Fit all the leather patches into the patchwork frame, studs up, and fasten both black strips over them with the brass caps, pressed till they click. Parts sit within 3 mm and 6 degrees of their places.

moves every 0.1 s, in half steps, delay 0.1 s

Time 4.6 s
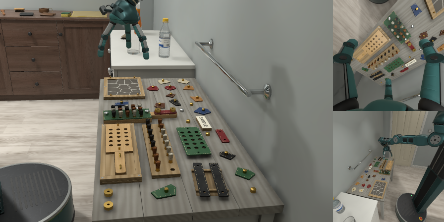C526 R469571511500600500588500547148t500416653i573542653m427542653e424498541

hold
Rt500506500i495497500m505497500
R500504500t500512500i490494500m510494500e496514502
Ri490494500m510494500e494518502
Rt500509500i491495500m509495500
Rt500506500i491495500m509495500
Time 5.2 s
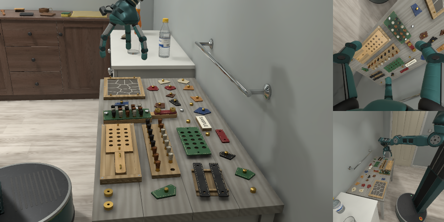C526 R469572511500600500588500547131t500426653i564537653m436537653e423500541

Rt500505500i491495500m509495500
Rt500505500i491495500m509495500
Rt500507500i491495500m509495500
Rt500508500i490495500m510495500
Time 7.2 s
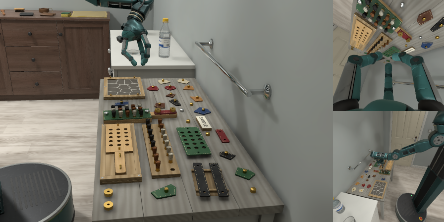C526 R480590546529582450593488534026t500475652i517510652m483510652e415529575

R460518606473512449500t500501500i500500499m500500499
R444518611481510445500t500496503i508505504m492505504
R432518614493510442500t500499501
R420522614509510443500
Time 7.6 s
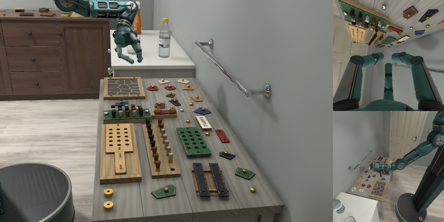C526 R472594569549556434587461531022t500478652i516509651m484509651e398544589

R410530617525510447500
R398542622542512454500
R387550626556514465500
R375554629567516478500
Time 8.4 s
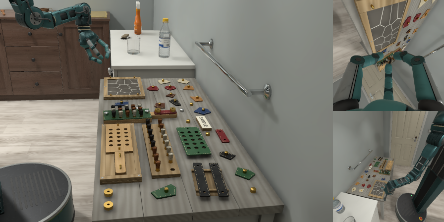C526 R425611621561566456560425471028t500477653i519511653m481511653e360562589

R340512577554516533500
R341502561544514538500
R348492546536512540500
R358484534530510540500
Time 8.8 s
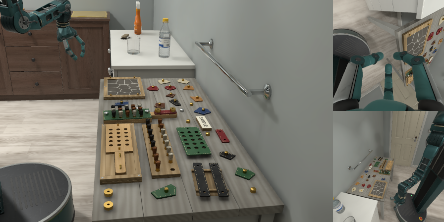C526 R390615638541589480567456440028t500477653i519511653m481511653e350565580

R371480521524508539500
R388478512518504537500
R408478505512504531500
R428480502509502526500
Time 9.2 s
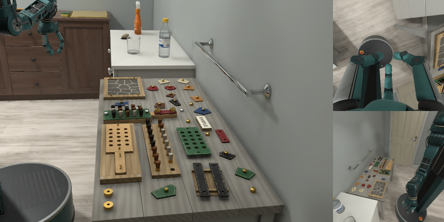C526 R361611643515599495571486431028t500477653i519511653m481511653e346566572

R448484499507502520500
R470490500503500512500
R488496501500500506500
R498498502
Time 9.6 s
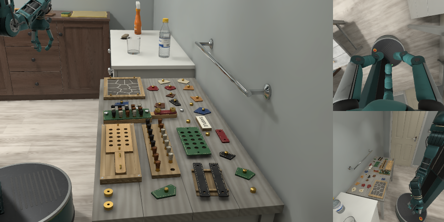C526 R349608643501600500571499429028t500477653i519511653m481511653e345566569

hold
hold
hold
B500500494
B500500483
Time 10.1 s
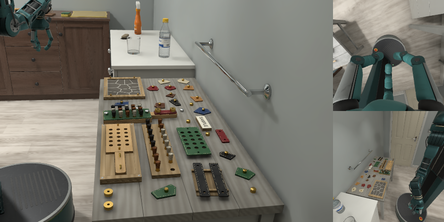C526 R349608644500600500571500429028t500477653i519511653m481511653e345566569

B500500468
R502500498 B500500454
B500500442
B500500434
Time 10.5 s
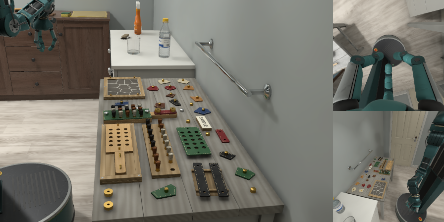C526 R356608642500600500565500424028t500477653i519511653m481511653e345566568

B500500428
B500500425
B500500425
B500500428
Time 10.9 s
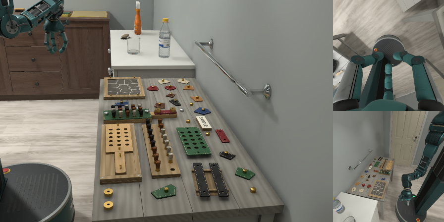C526 R372608634500600500548500412028t500477653i519511653m481511653e347566564

B500500433
B500500441
B500500453
B500500466
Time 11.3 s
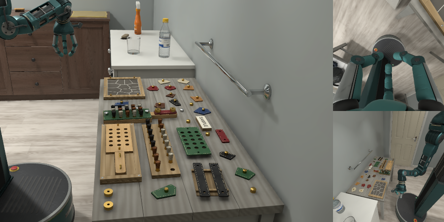C526 R386608623500600500529500404028t500477653i519511653m481511653e347566560

B500500480
B502500492
R500500503 B508500495
B517500491
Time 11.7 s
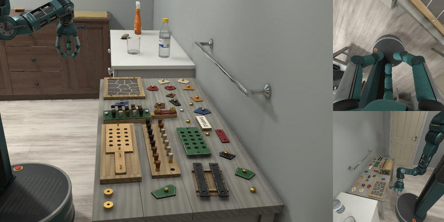C526 R390608619500600500522500403028t500477653i519511653m481511653e347566558

B528500482
B538499475
R508502497 B547499469
B555498465
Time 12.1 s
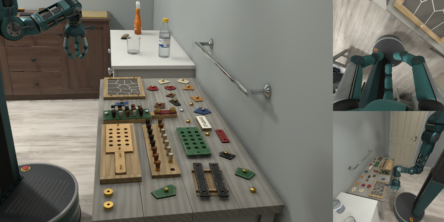C526 R403608615500600500518500402028t500477653i519511653m481511653e358566556

B561498461
B565497458
B568497457
B569497457
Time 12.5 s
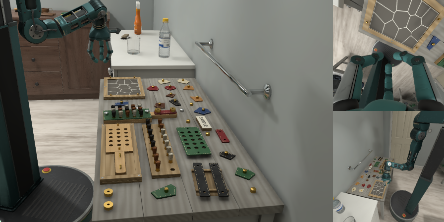C526 R434608603500600500507500400028t500477653i519511653m481511653e382566550

B569497458
B567497458
B563498460
B558498464
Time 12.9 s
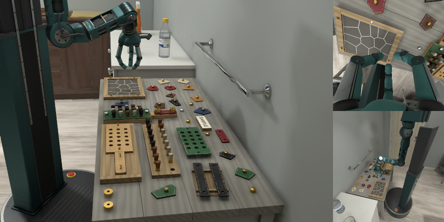C526 R469608585500600500494500400028t500477653i519511653m481511653e410566539

B551498468
B543499473
B533499480
B524499485
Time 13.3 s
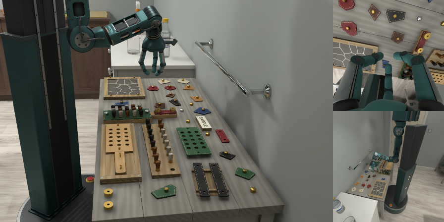C526 R493608568500600500484500401028t500477653i519511653m481511653e429566528

R495498504 B513499491
hold
hold
hold
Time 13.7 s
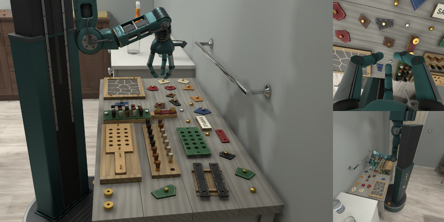C526 R499608563500600500481500402028t500477653i519511653m481511653e435566525

hold
hold
R503510499500496500500 B500500500
R500520500500488500500
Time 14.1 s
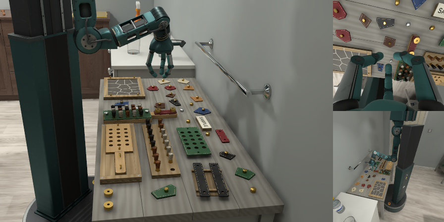C526 R499608563500600500481500402028t500477653i519511653m481511653e435566525

R498536499500478500500
R500552500500466500500
R501570498500450500500
R504578498500438500500
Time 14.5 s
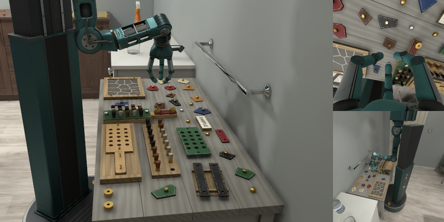C526 R499615563500600500497500400028t500477653i519511653m481511653e436566525

R504570498500432500500
R503556499500430500500
R501538498500436500500
R501522498502448501500
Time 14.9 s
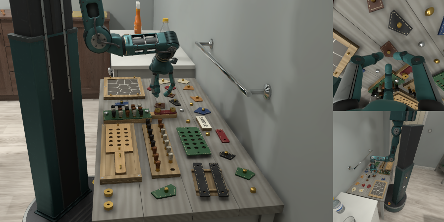C526 R499630563500600500543500410028t500477653i519511653m481511653e444565528

R501514498502466501500
R500510500500480500500
R500506500
hold
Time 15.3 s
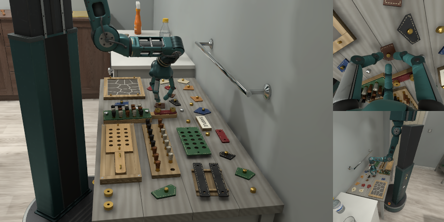C526 R499634563499600500567501426028t500477653i519511653m481511653e449565529

hold
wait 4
R500502500t500501500i499499500m501499500
R498506499t500507497i491495496m509495496
R498510499t500502500i498499500m502499500
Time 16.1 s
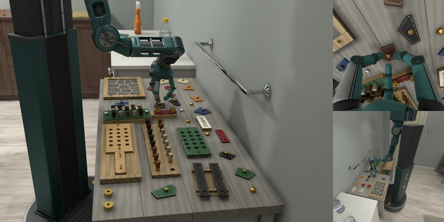C526 R499634563500600500567500426028t500478653i519511653m481511653e450565529

R498512499t500505498i494496497m507496497
R500510500t500511495i486492492m514492492
R500510500t500501500i499499500m501499500
R500510500t500505498i493496497m507496497
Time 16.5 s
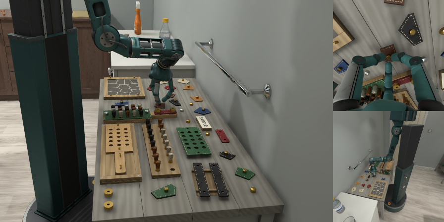C526 R499637562500600500567500426004t500487649i508505648m492504648e450564530

R500508500t500493504i509505505m491505505
R500506500501500498500
R500506500m492505504
R500506500
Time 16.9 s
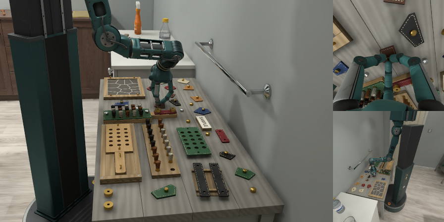C526 R499638562500600500567500426014t500483651i513507651m488507651e450564530

R500504500
R500504500
R500506500
hold
